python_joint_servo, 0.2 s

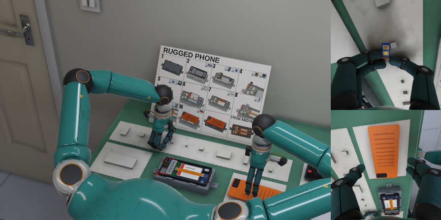R joints 117 90 -72 128 107 -89 -111, 407 -242 77, -1 0 -100, -100 6 1, 95, tips 0 -57 146, 12 55 147, -12 55 146. L joints 140 55 -116 96 -65 65 38, 536 129 2, -2 1 -100, 94 -34 -2, 8, tips 0 15 129, 12 -14 131, -12 -6 130. Torso joints 350. Base. Camera -754 -376 1331, 72 27 -64, 34 -94 -2
right.servo_j([2.040, 1.572, -1.256, 2.237, 1.864, -1.561, -1.940])
right.gripper.move(0.095)
right.move_thumb(0.000, -0.057, 0.146)
right.move_index(0.012, 0.055, 0.147)
right.move_middle(-0.012, 0.055, 0.146)
left.servo_j([2.443, 0.965, -2.017, 1.675, -1.140, 1.134, 0.655])
left.gripper.move(0.008)
left.move_thumb(0.000, 0.015, 0.129)
left.move_index(0.012, -0.014, 0.131)
left.move_middle(-0.012, -0.006, 0.130)
torso.move(0.350)
base.move(0.000, 0.000, 0.000)

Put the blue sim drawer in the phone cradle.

right.move_thumb(0.000, -0.056, 0.145)
right.move_index(0.012, 0.056, 0.146)
left.servo_j([2.462, 0.975, -2.006, 1.675, -1.127, 1.160, 0.649])
left.gripper.move(0.004)
left.move_thumb(0.000, 0.013, 0.129)
left.move_index(0.012, -0.010, 0.130)
